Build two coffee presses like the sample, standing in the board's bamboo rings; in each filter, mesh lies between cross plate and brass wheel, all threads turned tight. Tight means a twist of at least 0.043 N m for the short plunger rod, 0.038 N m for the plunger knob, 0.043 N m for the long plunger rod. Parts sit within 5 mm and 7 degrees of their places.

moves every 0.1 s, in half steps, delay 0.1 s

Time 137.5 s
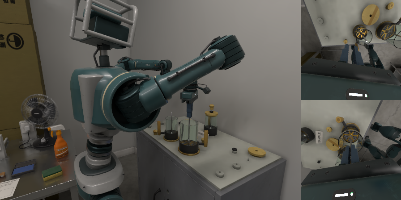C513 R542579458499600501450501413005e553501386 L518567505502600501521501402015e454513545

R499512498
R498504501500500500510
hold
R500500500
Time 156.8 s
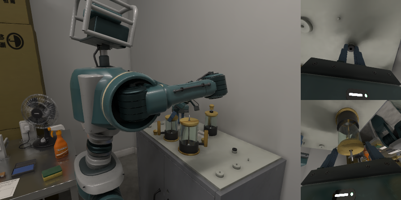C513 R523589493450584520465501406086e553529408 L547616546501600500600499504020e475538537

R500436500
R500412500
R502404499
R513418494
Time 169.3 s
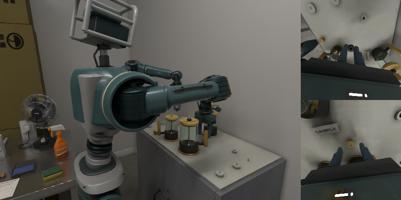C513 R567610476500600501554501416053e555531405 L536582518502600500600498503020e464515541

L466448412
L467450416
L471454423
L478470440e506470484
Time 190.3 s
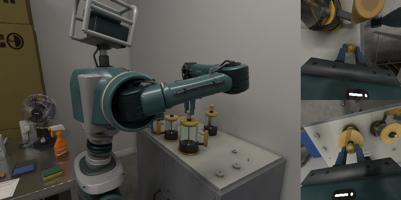C513 R542571458500600501466499594027e559519384 L502617507503599488401501483027e444529550

R500506500500610500500
R500506500500612500500e496482501
R500504500500612500500
R500504500500610500500
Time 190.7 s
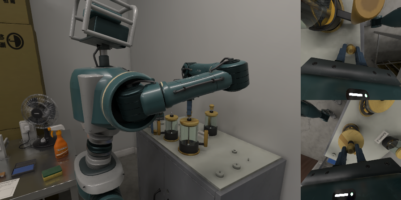C513 R542571458500600501546499589027e558515384 L502617507503599488401501483027e444529550

R500504500500610500500
R500504500500610500500
R500504500500612500500
R500504500500610500500e494480502
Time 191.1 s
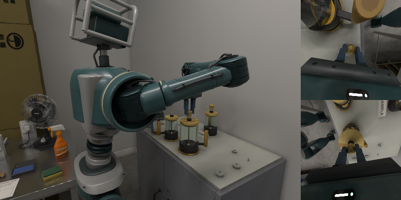C513 R542571458500600501596500528027e558513384 L502617507503599488401501483027e444529550

R500504500500610500500
R500504500500610500500
R500504500500610500500
R500504500500612500500
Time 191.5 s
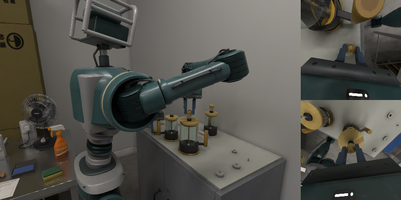C513 R542572458500600501586501450027e556509384 L502617507503599488401501483027e444529550

R500504500500612500500e491478504
R500504500500610500500
R500504500500610500500
R500504500500612500500
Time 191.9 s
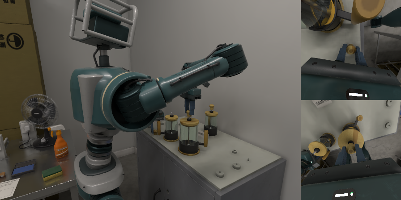C513 R542572458500600501522501403027e555504384 L502617507503599488401501483027e444530550

R500504500500612500500
R498504501500610500500e487474506
R498504501500610500500
R500504500500602500500
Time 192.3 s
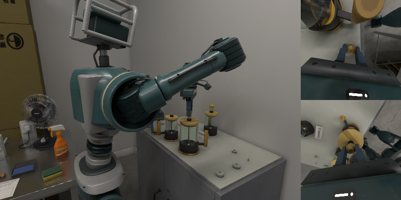C513 R542572458500600501436501423027e552499385 L502617507503599488401501483027e444529550

R500504500500564500500
R500504500500524500500
hold
hold
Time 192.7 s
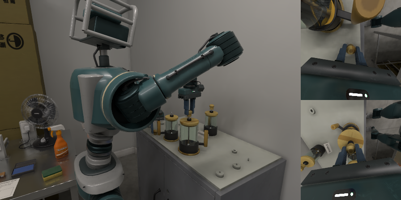C513 R542572458500600501417501445027e551497385 L502617507503599488401501483027e444529550

R500504500500500500510
R500504500500500500509
hold
hold
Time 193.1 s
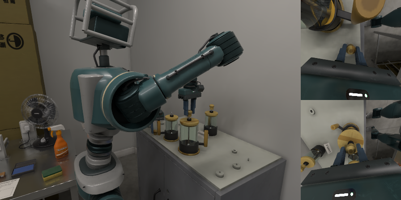C513 R542572458500600501417500445036e551498385 L502617507503599488401501483027e444529550

R498500501500492500500
R500500500500456500500
R500500500500414500500
R500500500500394500500
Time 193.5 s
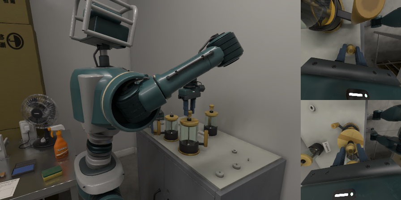C513 R542572458500600501439501421036e552500385 L502617507503599488401501483027e444529550

R500500500500392500500
R500500500500392500500e508518497
R500500500500390500500
R501500502500390500500
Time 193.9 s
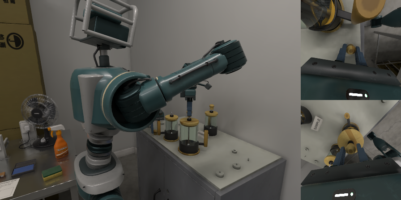C513 R542572458500600501505501400036e555505384 L502617507503599488401501483027e444530550

R502500499500390500500
R502500499500390500500
R500500500500392500500e506514501
R500500500500392500500
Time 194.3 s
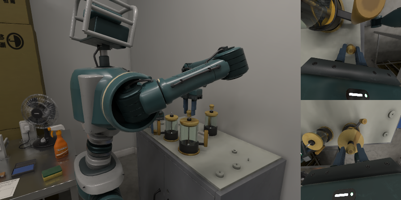C513 R542572458500600501582501443036e556509384 L502617507503599488401501483027e444530550

R500500500500390500500
R500500500500390500500
R500500500500390500500
R500500500500390500500
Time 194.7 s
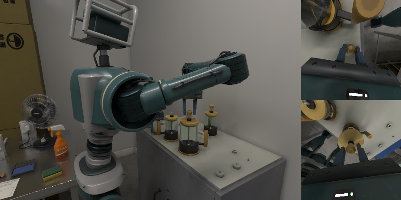C513 R542572458500600501599500512036e558513384 L502617507503599488401501483027e444529550

R500500500500392500500e503510501
R500500500500392500500
R500500500500390500500
R500500500500390500500
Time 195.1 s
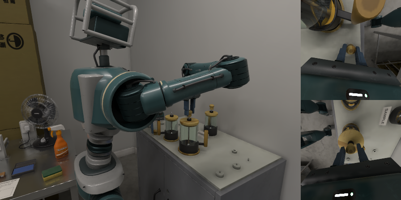C513 R542572458500600501560499580036e559516384 L502617507503599488401501483027e444529550

R500500500500390500500
R500500500500390500500e502508499
R500500500500390500500
R500500500500392500500
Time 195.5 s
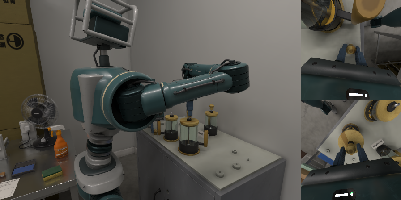C513 R542572458500600501482499598036e559519384 L502617507503599488401501483027e444530550

R500500500500392500500
R500498500500390500500
R500500500500396500500
R500500500500436500500
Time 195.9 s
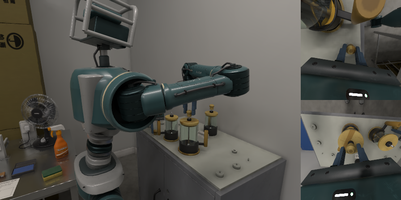C513 R542572458500600501416499555036e560522384 L502617507503599488401501483027e444530550

hold
hold
R500500500499500498465
hold
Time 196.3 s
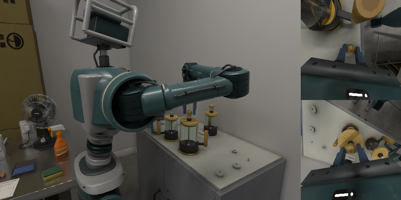C513 R542572458500600501408499538036e560523384 L502617507503599488401501483027e444530550

R500500500500500500500
hold
hold
hold
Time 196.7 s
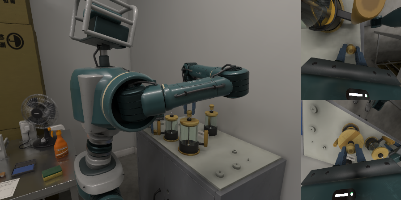C513 R542572458500600501408500538027e560522384 L502617507503599488401501483027e444530550

R498504501
R500506500500508500500
R500506500501546502500e499492498
R500506500501586502500
R500506500500606500500
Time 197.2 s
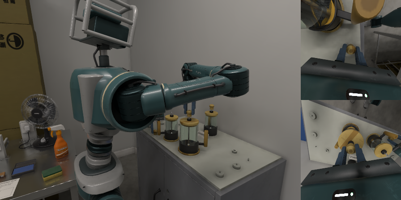C513 R542572458500600501425500566027e559521384 L502617507503599488401501483027e444529550

R500506500500610500500
R500506500501610502500
R500506500501610502500e498486497
R500506500500610500500
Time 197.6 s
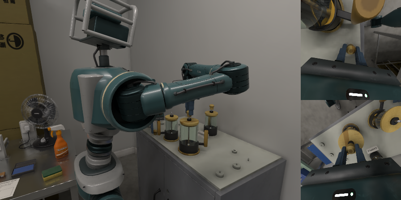C513 R542572458500600501495499600027e559518384 L502617507503599488401501483027e444529550

R500506500502612499500
R500506500502612499500
R501506502500612500500
R501506502500610500500e496484501
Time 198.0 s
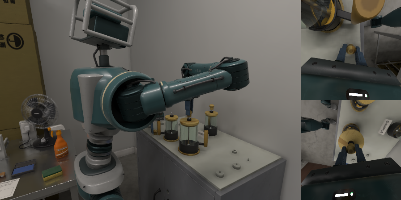C513 R542572458500600500570500572027e558516384 L502617507503599488401501483027e444529550

R500506500502610499500
R500506500502610499500
R502506499500612500500
R502506499500612500500
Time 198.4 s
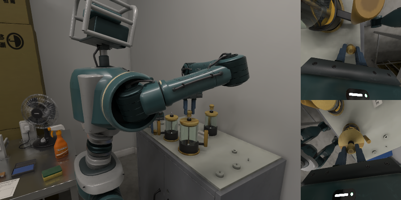C513 R542572458500600501600500498027e558513384 L502617507503599488401501483027e444529550

R500506500499610498500e494480502
R500506500499610498500
R500506500500612500500
R500506500500612500500
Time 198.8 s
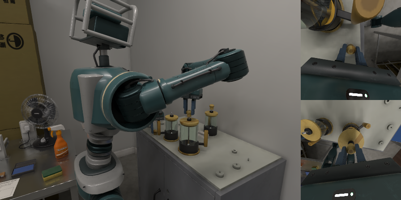C513 R542572458500600501567501426027e556509384 L502617507503599488401501483027e444529550

R500506500500610500500e491478504
R500506500500610500500
R500506500498612501500
R500506500498612501500
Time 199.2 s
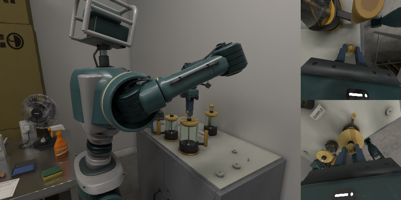C513 R542572458500600501492501400027e554504384 L502617507503599488401501483027e444530550

R500506500500610500500
R500506500500610500500e486474504
R500506500500604500500
R500506500500566500500
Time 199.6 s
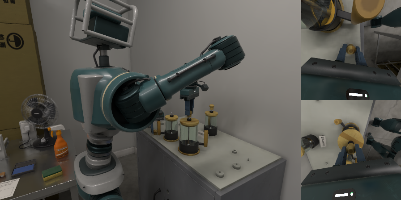C513 R542572458500600501423501436027e552499385 L502617507503599488401501483027e444530550

hold
R500506500499506503500
hold
R500506500500500500500
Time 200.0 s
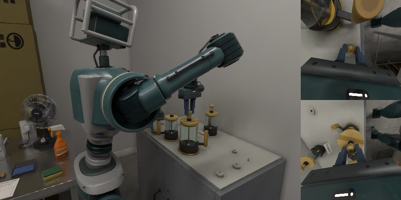C513 R542572458500600501416500445027e551498385 L502617507503599488401501483027e444530550

hold
hold
R500506500500500500510
R500506500500500500509
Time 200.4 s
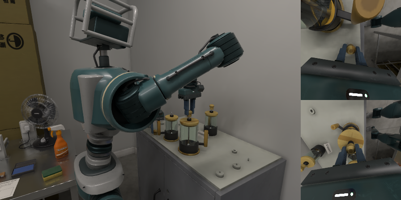C513 R542572458500600501417501445027e551498385 L502617507503599488401501483027e444530550

hold
hold
R499500498500492500500
R500500500500456500500
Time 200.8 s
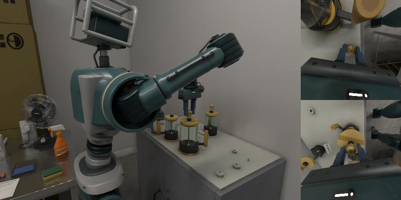C513 R542573458500600501418501443036e552499385 L502617507503599488401501483027e444530550

R500500500500414500500
R500498500500394500500
R500500500500392500500
R500500500500390500500
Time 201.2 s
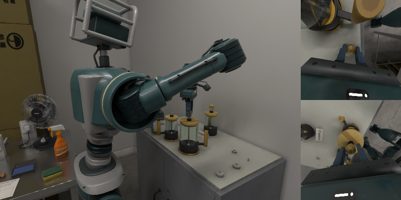C513 R542573458500600501475501403036e554504384 L502617507503599488401501483027e444530550

R500500500500390500500
R500500500500390500500e507516500
R500500500500390500500
R500500500499392498500
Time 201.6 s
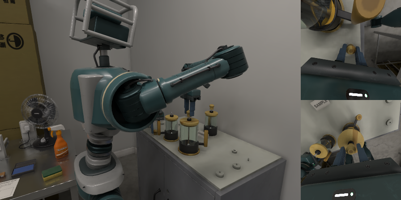C513 R542572458500600501554501416036e556508384 L502617507503599488401501483027e444529550

R500500500500392500500
R500500500500390500500
R502500499500390500500e504514499
R500500500500390500500
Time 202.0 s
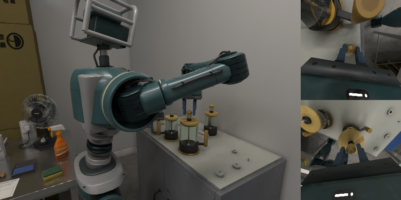C513 R542572458500600501598500482036e557512384 L502617507503599488401501483027e444529550

R500500500500392500500
R500500500500392500500
R500500500500390500500
R500500500500390500500e503512501
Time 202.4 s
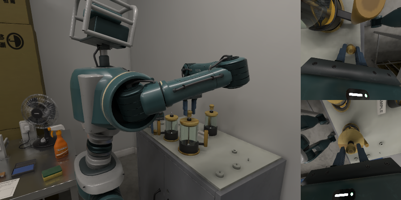C513 R542572458500600501581499559036e558516384 L502617507503599488401501483027e444529550

R500500500500390500500
R500500500500390500500
R500500500500390500500
R500498500500390500500e501508502
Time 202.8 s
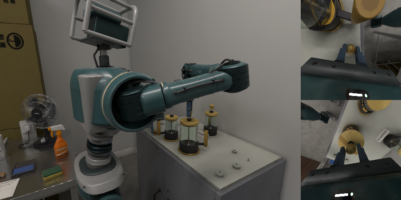C513 R542572458500600501513499599036e559519384 L502617507503599488401501483027e444529550

R500500500500390500500
R500500500500392500500
R500500500500390500500
R500500500499390498500
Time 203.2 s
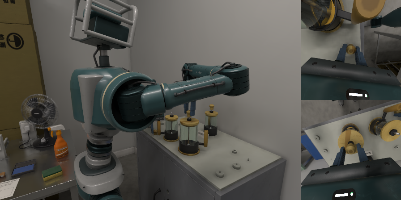C513 R542572458500600501436499577036e560521384 L502617507503599488401501483027e444530550

R500500500499398498500e501506502
R500500500500436500500
hold
hold
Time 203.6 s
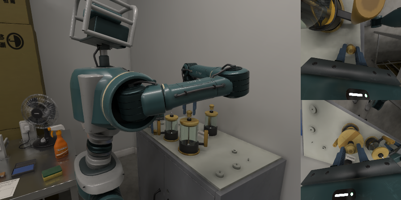C513 R542572458500600501407499538036e560523384 L502617507503599488401501483027e444529550

R500500500500500500465
hold
hold
hold
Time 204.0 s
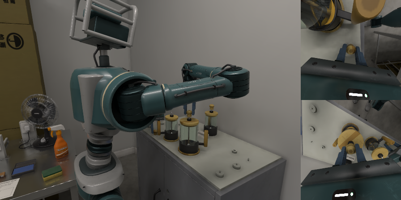C513 R542572458500600502407499538027e560523384 L502617507503599488401501483027e444529550

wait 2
R500504500
R500506500500508500500
R500508500498546501500
R500508500498586501500
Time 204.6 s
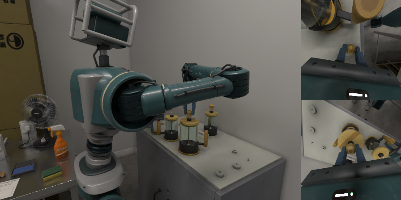C513 R542572458500600501413499550027e560522384 L502617507503599488401501483027e444529550

R500508500500606500500e497486499
R500508500500610500500
R500508500500610500500
R500508500500610500500
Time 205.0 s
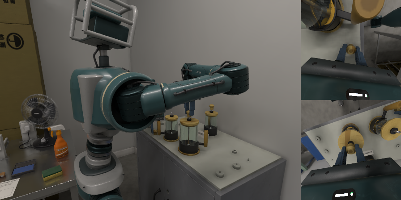C513 R542572458500600501475499597027e559519384 L502617507503599488401501483027e444530550

R500508500500610500500
R500508500500610500500
R502508499501612502500e497486499
R502508499501612502500
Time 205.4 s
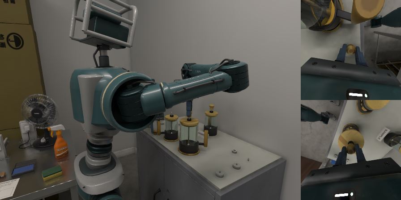C513 R542572458500600501554499584027e559517384 L502617507503599488401501483027e444530550

R500508500500612500500
R500508500500610500500
R500508500500610500500
R500508500500612500500
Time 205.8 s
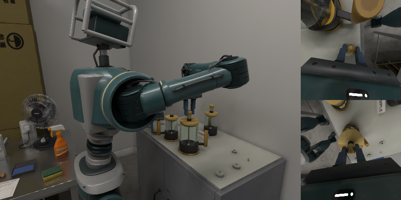C513 R542572458500600501600500509027e558514384 L502617507503599488401501483027e444529550

R500508500500610500500e494480499
R500508500500610500500
R500508500500612500500
R500508500500612500500
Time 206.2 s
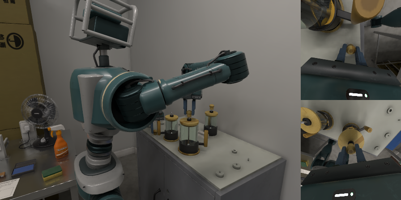C513 R542572458500600501581500441027e557510384 L502617507503599488401501483027e444529550

R500508500500610500500
R500508500500610500500
R500508500500610500500e491478501
R500508500500612500500
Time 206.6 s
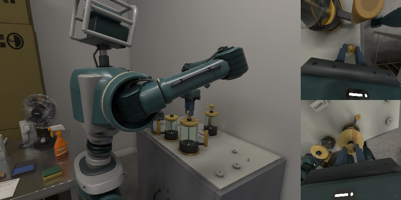C513 R542572458500600501513501401027e555506384 L502617507503599488401501483027e444530550

R500508500500612500500
R500508500500612500500
R500508500500610500500
R500508500500602500500
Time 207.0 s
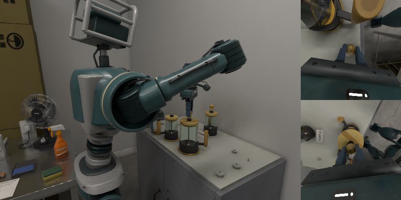C513 R542572458500600501436501423027e553502384 L502617507503599488401501483027e444530550

R500508500500566500500
hold
hold
hold
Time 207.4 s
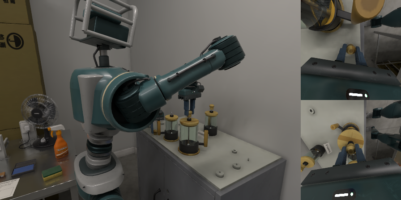C513 R542572458500600501417501445027e553500385 L502617507503599488401501483027e444530550

R500506500500500500510
R500506500500500500509
hold
hold
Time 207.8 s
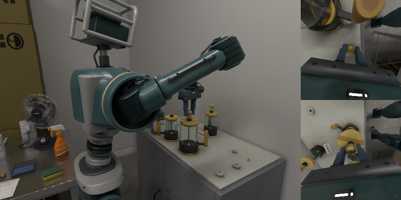C513 R542573458500600501417500445036e553501385 L502617507503599488401501483027e444530550

R500500500500476500500
R500500500500432500500
R500500500500402500500e507516500
R500500500500392500500
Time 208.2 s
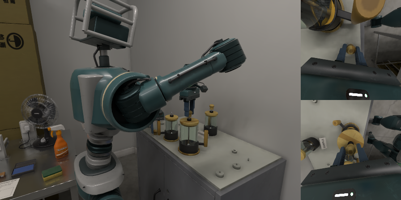C513 R542573458500600501447500415036e554503384 L502617507503599488401501483027e444530550

R500500500500390500500
R500500500500390500500
R500500500500392500500
R501500502500392500500
